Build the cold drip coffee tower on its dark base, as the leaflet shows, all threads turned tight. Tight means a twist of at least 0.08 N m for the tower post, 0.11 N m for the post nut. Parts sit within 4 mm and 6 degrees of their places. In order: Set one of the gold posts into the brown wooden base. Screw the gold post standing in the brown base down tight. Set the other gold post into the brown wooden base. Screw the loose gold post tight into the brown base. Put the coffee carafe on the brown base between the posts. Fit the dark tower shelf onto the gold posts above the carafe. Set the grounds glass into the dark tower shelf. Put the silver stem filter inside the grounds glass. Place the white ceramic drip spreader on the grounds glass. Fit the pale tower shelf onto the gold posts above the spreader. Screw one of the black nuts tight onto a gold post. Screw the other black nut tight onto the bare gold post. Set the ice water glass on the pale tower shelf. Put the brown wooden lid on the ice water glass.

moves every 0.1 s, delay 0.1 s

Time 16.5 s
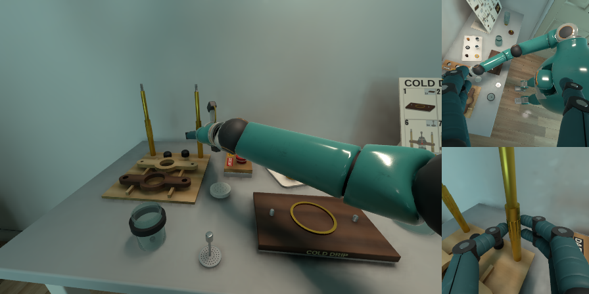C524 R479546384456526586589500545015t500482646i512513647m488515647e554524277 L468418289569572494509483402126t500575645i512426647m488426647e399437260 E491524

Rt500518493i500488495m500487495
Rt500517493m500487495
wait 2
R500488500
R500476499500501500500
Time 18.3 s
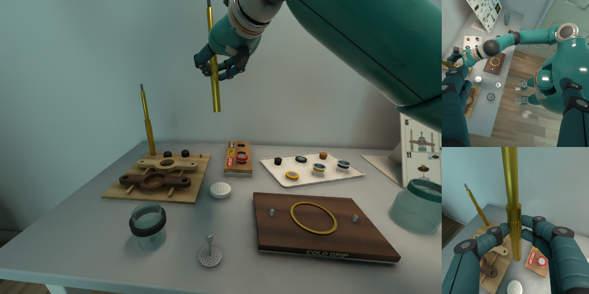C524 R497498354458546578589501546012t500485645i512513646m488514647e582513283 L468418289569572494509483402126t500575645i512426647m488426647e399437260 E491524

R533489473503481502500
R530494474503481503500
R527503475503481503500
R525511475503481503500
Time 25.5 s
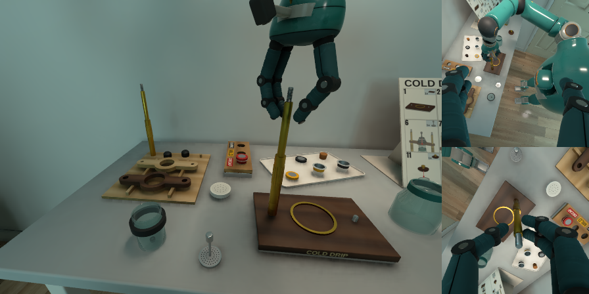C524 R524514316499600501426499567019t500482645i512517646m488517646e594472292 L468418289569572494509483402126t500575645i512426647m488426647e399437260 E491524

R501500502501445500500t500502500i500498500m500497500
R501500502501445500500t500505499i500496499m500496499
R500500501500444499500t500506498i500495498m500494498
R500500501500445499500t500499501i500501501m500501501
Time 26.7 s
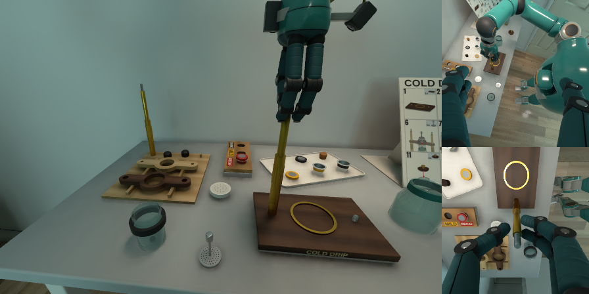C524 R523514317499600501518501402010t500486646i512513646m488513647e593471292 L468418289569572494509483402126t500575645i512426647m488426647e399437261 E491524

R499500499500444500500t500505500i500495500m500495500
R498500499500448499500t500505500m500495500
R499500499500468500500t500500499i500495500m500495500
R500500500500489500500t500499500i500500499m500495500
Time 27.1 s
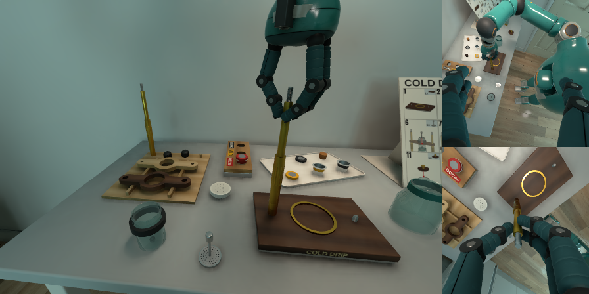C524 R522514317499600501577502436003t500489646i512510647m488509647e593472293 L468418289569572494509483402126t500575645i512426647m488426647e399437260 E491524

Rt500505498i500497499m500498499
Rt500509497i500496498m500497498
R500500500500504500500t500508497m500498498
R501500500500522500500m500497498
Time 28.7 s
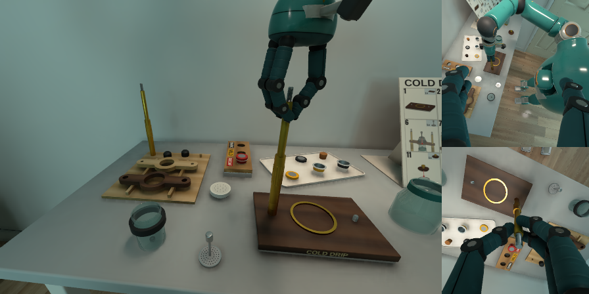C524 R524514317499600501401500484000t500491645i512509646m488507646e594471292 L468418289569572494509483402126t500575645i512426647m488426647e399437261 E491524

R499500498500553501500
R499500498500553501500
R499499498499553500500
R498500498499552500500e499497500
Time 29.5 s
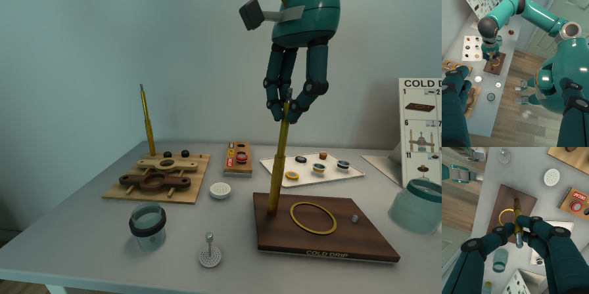C524 R523515315499600501485499599000t500492645i512509646m488507646e594471292 L468418289569572494509483402126t500575645i512426647m488426647e399437260 E491524

R498499501500552500500
R498500501500552500500
R498500501500552500500e499497501
R499500501500553500500
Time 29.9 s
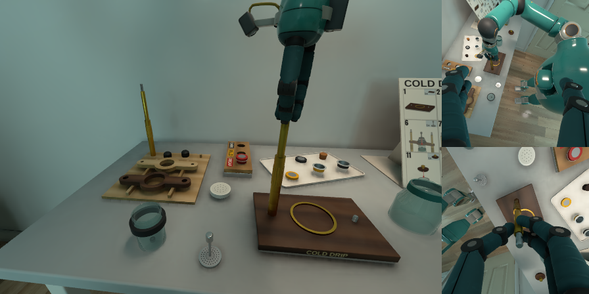C524 R522515315499600501559500581000t500492645i512509646m488507646e593471292 L468418289569572494509483402126t500575645i512426647m488426647e399437261 E491524

R499500502500553500500
R499499502500553500500t500503498i500497499m500499500
R500500502500546500500t500497499i500503499m500505500
R501500500500508500500t500492500i500506500m500508501
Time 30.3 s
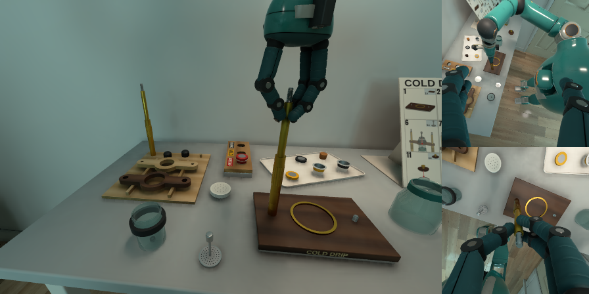C524 R522515316499600501598501518002t500490645i512510646m488508646e593471293 L468418289569572494509483402126t500575645i512426647m488426647e399437261 E491524

R501500499500468500500t500492501i500507501m500509501
R501500499500449500500t500494501i500506501m500507501
R501500499500446500500t500498500i500502500m500503500
R501500498500446500500e502497499
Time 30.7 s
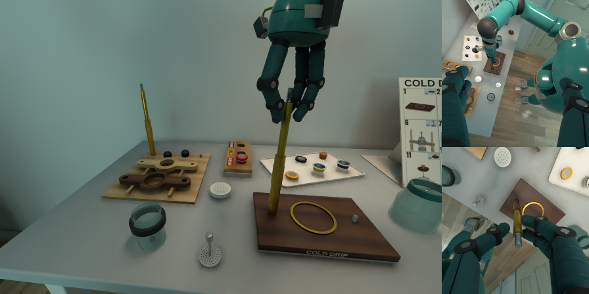C524 R522515316499600501570500572017t500483646i512516647m488517647e593471292 L468418289569572494509483402126t500575645i512426647m488426647e399437261 E491524

R501500498500446500500m500499500
R501500499500445500500
R502500500500445500500
R502500501501446500500
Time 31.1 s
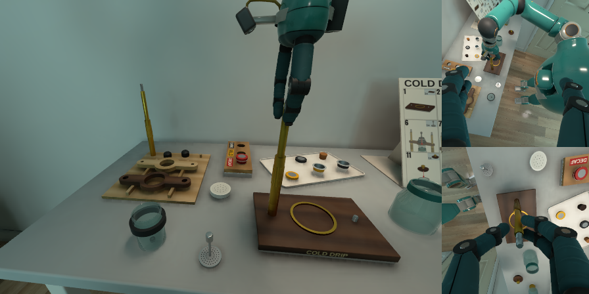C524 R523515315499600500495500600016t500483645i512516646m488516647e594471292 L468418289569572494509483402126t500575645i512426647m488426647e399437260 E491524

R502500501501446500500
R501500501500446499500
R501500501500446499500
R501500501500445500500e501497500
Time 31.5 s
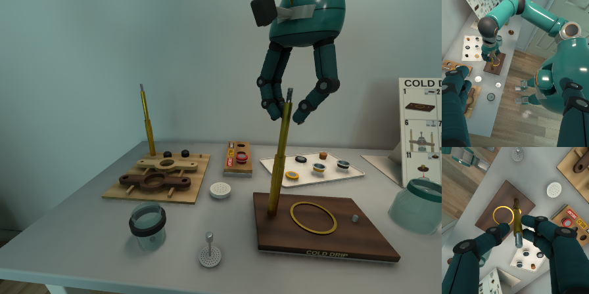C524 R524515316499600501424499565016t500483645i512516646m488516647e594472292 L468418289569572494509483402126t500575645i512426647m488426647e399437260 E491524

R501500501500446500500
R500500501501446500500
R500500502501446500500
R500500502500446500500
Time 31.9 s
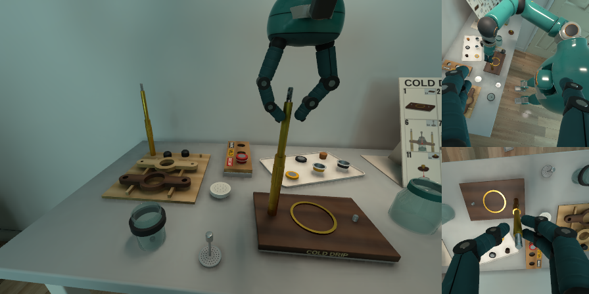C524 R524515316499600501401499489016t500483645i512516646m488516647e594471292 L468418289569572494509483402126t500575645i512426647m488426647e399437261 E491524

R500500501500446499500
R499500501500446499500
R498500501500445500500
R498500501500445500500e500497500
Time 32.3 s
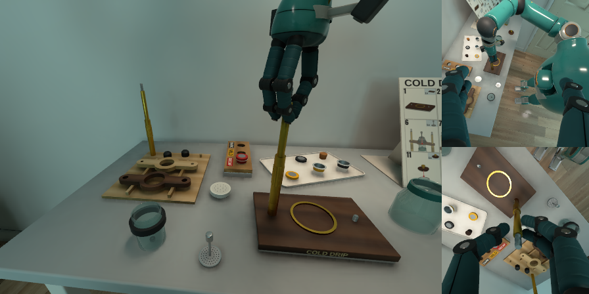C524 R523514317499600501440500420016t500483645i512516646m488516647e594472292 L468418289569572494509483402126t500575645i512426647m488426647e399437261 E491524

R499500501501446500500
R499499501501446500500
R499500500500446500500t500504500i500496500m500496500
R498500499500446499500t500505500m500495500
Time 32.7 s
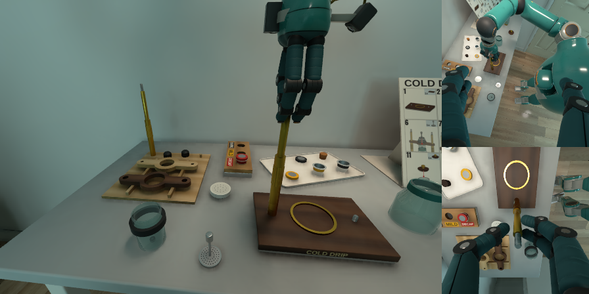C524 R523514317499600501517501401015t500484645i512515646m488515647e594471292 L468418289569572494509483402126t500575645i512426647m488426647e399437261 E491524

R498500499500446500500t500505500i500496500m500495500
R498500499500445500500t500505500i500495500m500495500
R499500499501449500500t500505500m500495500
R500500499501468500500t500503500i500495500m500494500
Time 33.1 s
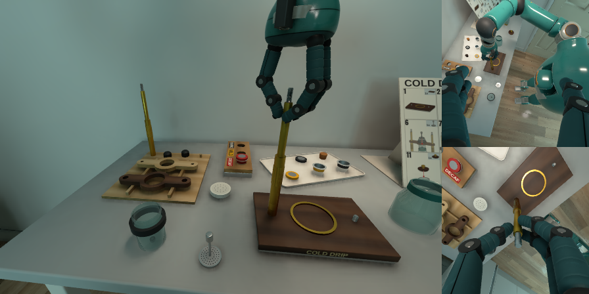C524 R522514317499600501582502443004t500490646i512511647m488509647e593472293 L468418289569572494509483402126t500575645i512426647m488426647e399437260 E491524

Ri500499499m500499499
Rt500505497i500497498m500498498
Rt500506497i500496498m500497498
R500500500500504500500t500506497
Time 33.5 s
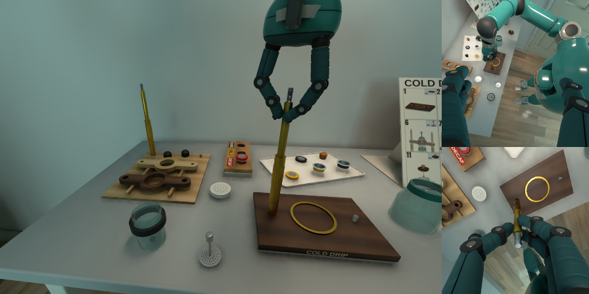C524 R522515317499600501588502452002t500490645i512510646m488508646e593472293 L468418289569572494509483402126t500575645i512426647m488426647e399437260 E491524

R501500500500522500500m500496499
R501500501499543500500i500496499e500497500
R501500501499553500500
R502500501500554500500
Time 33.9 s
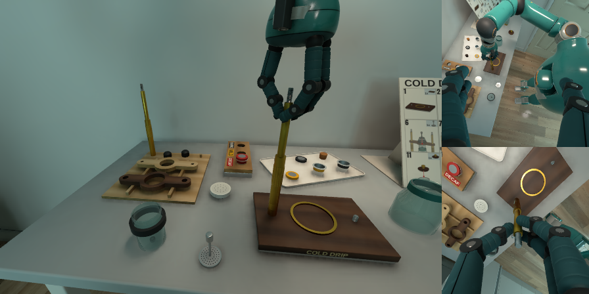C524 R522515317499600501551501414001t500490645i512509646m488507646e593471293 L468418289569572494509483402126t500575645i512426647m488426647e399437260 E491524

R502500500500554500500
R502500500500554500500
R502500499500554500500t500507497i500496498m500496498
R502500499500554500500t500508497i500495498e502497499
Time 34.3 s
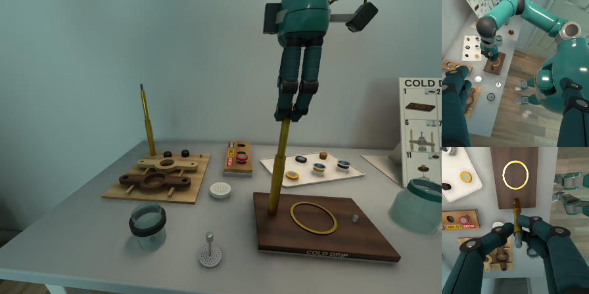C524 R523515317499600501472501404000t500490645i512509646m488507646e593472292 L468418289569572494509483402126t500575645i512426647m488426647e399437260 E491524

R502500499500554501500m500495498
R502500498500554501500
R501500498499555500500
R501500498499555500500
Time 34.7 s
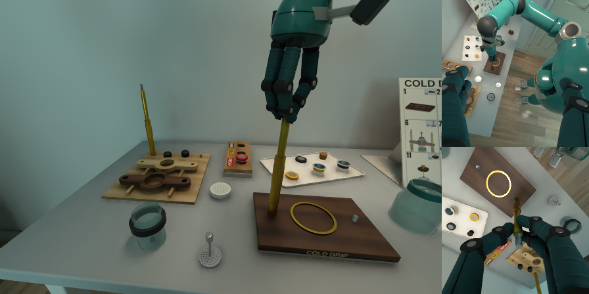C524 R524515317499600501411500455000t500491645i512509646m488506646e594471292 L468418289569572494509483402126t500575645i512426647m488426647e399437260 E491524

R500500497500554500500
R500500497500554501500
R499500498500554501500e501497500
R499500498499554500500
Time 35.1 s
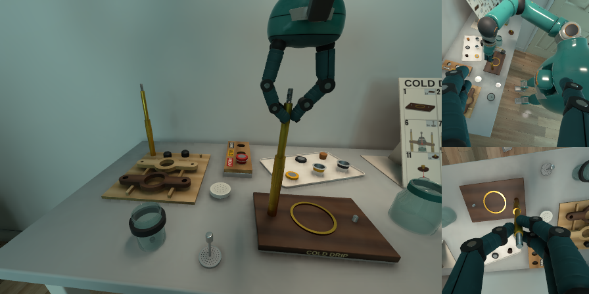C524 R524515316499600501406499534000t500491645i512509646m488506646e595471292 L468418289569572494509483402126t500575645i512426647m488426647e399437260 E491524

R498500498499554500500
R498500499500555501500
R498500499500554501500
R498500499500554500500
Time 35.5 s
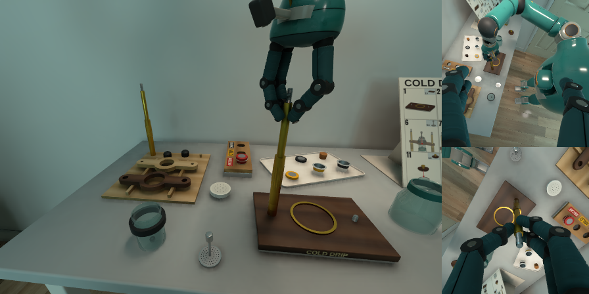C524 R523515315499600501460499592000t500492645i512509646m488505646e594471292 L468418289569572494509483402126t500575645i512426647m488426647e399437261 E491524

R498500500500555500500
R498500500500555500500e499497501
R498500501500554500500
R498500501500554500500
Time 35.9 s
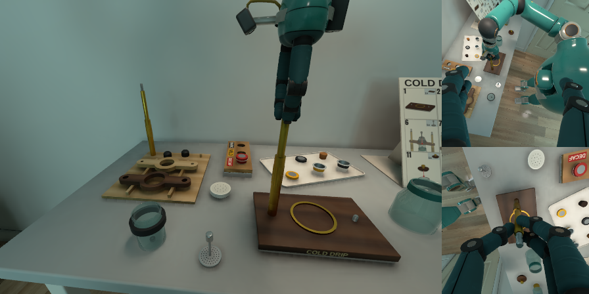C524 R523515315499600501539500592000t500492645i512509646m488505646e594471292 L468418289569572494509483402126t500575645i512426647m488426647e399437261 E491524

R499500501500554501500
R499500502500554501500
R499500502499555500500t500503498i500497499m500500499
R500500502499547500500t500496499i500503499m500506500
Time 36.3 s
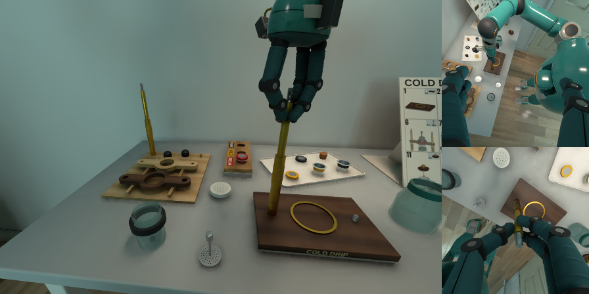C524 R522515316499600501594501534000t500491645i512509646m488505646e593471293 L468417289569572494509483402126t500575645i512426647m488426647e399437261 E491524

R500500501500509500500t500492500i500506500m500510501
R501500499501469500500t500492500i500507500m500510501e501496499
R501500498501450500500t500495501i500506501m500509501
R501500498500446500500i500502501m500504501
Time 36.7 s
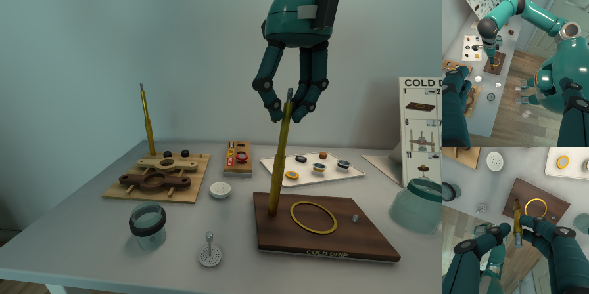C524 R522515316498600501583500556016t500483645i512516646m488516646e594471292 L468418289569572494509483402126t500575645i512426647m488426647e399437260 E491524

R501501499500446499500m500501500
R501500500500445499500m500499500
R501500499500445500500
R502500499500446500500
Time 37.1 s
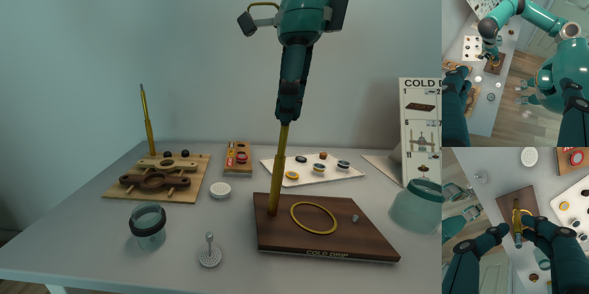C524 R523515315499600501516499599017t500483646i512516647m488517647e594471292 L468418289569572494509483402126t500575645i512426647m488426647e399437260 E491524

R502500500500446500500
R502500501500445500500
R501500501500445500500e501497500
R501500501501446500500
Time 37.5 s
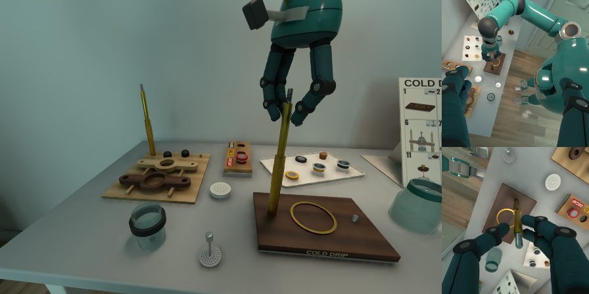C524 R523515316499600500438499579017t500483646i512516647m488516647e594471292 L468418289569572494509483402126t500575645i512426647m488426647e399437261 E491524

R501499501501446500500
R501499501500446499500
R501500502500446499500
R500501502500446500500
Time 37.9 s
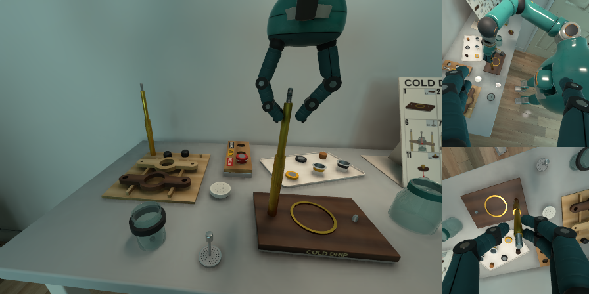C524 R524515316499600501400499509017t500483646i512516647m488516647e594471292 L468418289569572494509483402126t500575645i512426647m488426647e399437261 E491524

R500500502500446500500
R499500501501446500500
R499500501501445500500e499497500
R499500501500445499500
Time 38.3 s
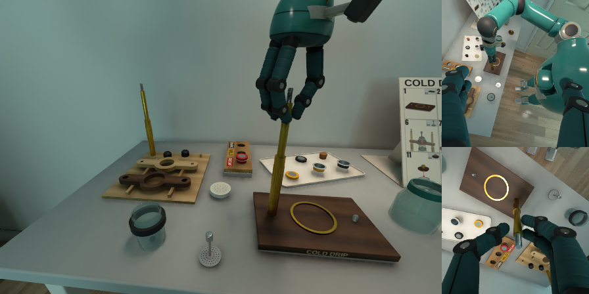C524 R524515317499600501419500442017t500483646i512516647m488516647e594472292 L468418289569572494509483402126t500575645i512426647m488426647e399437261 E491524

R499499501500446499500
R498501501500446500500
R498500501500446500500
R498500500500446500500t500504500i500495500m500496500
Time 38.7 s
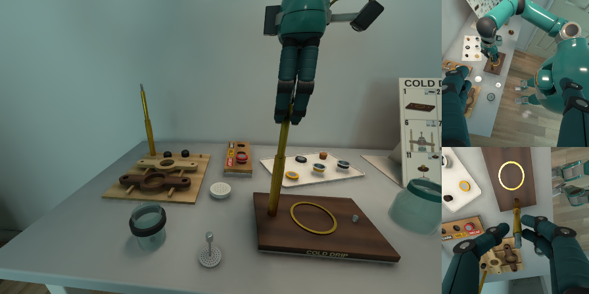C524 R523515317499600501497501400017t500483646i512516647m488516647e593472292 L468418289569572494509483402126t500575645i512426647m488426647e399437260 E491524

R498500499501446500500t500505500i500494500m500495500
R499500499501446500500t500505500i500494500m500495500
R499500499500445500500t500505500i500494500m500495500e500497500
R499500499500449500500t500505500i500494500m500495500
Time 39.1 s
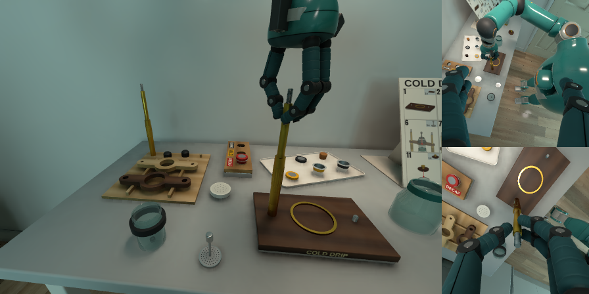C524 R522515317499600501571502429006t500488646i512510647m488511647e593471293 L468418289569572494509483402126t500575645i512426647m488426647e399437260 E491524

R499500500500469500500t500501500i500499499m500495500
R500500499500489500500t500501500i500497499
Rt500505498i500495498m500497499
R500500500t500507497i500493498m500496498
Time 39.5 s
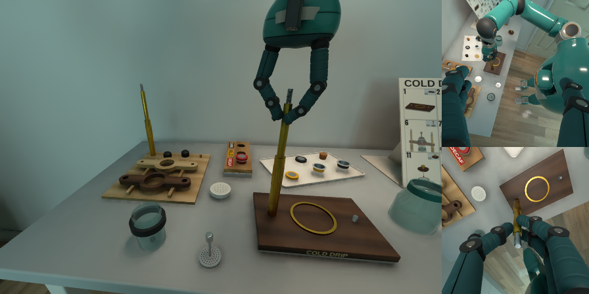C524 R522515317499600501588502452003t500489646i512509647m488508647e593471292 L468418289569572494509483402126t500575645i512426647m488426647e399437260 E491524

R500500500500504500500
R500500500500523500500t500507497i500493498m500496498
R501500501500543500500
R501500501500552500500
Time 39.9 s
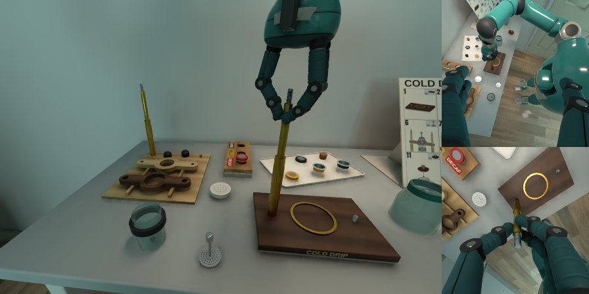C524 R522515317499600501567502426000t500490646i512507647m488507647e593471292 L468418289569572494509483402126t500575645i512426647m488426647e399437260 E491524

R501500501500554500500
R502500500500554500500
R502500500500554500500t500507497i500494497e502497499
R502500500499554501500
